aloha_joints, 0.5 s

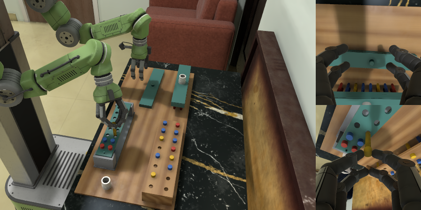R joints -25 -25 40 99 105 134 107, 424 -152 867, 27 -33 -91, 77 64 0, 11, tips 18 -14 146, 18 13 146, -18 8 143, -18 -7 144. L joints 4 -11 28 96 120 147 26, 426 223 823, 0 0 -100, 0 100 0, 71, tips 18 43 146, 18 -43 146, -18 -43 146, -18 43 146. Torso joints 722. Base. Camera 668 -792 1597, -11 72 -69, 98 18 4
[0.071, -0.194, 0.482, 1.672, 2.101, 2.568, 0.461, 0.56, 0.018, 0.043, 0.146, 0.018, -0.043, 0.146, -0.018, -0.043, 0.146, -0.018, 0.043, 0.146, -0.432, -0.429, 0.695, 1.728, 1.837, 2.337, 1.860, 0.09, 0.018, -0.014, 0.146, 0.018, 0.013, 0.146, -0.018, 0.008, 0.143, -0.018, -0.007, 0.144, 0.722, 0.000, 0.000, 0.000]

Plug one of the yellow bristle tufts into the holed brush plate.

[0.071, -0.194, 0.482, 1.672, 2.101, 2.568, 0.461, 0.56, 0.018, 0.044, 0.146, 0.018, -0.043, 0.146, -0.018, -0.044, 0.146, -0.018, 0.044, 0.146, -0.430, -0.384, 0.551, 1.714, 1.959, 2.162, 2.018, 0.00, 0.018, -0.007, 0.144, 0.018, 0.003, 0.142, -0.018, 0.006, 0.142, -0.018, -0.006, 0.143, 0.723, 0.000, 0.000, 0.000]
